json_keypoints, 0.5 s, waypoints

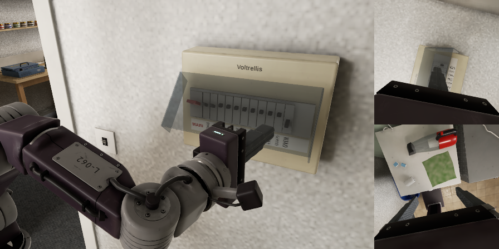R 491 -188 1277, 0 0 -100, 0 -100 0, 110. L 568 434 1485, 26 96 6, 2 6 -100, 0. Camera 658 -21 1705, -43 81 -41, 89 46 -1
{"right": {"points": [491.1, -187.6, 1397.0, 490.8, -122.6, 1276.9, 490.8, -252.6, 1277.0]}, "left": {"points": [536.1, 318.7, 1478.1, 568.0, 434.8, 1475.1, 567.7, 433.7, 1495.1]}}

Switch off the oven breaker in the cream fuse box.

{"right": {"points": [490.6, -187.3, 1397.2, 490.5, -122.3, 1277.1, 490.5, -252.3, 1277.2]}, "left": {"points": [536.1, 375.4, 1421.7, 567.7, 491.5, 1417.8, 567.4, 490.6, 1437.8]}}
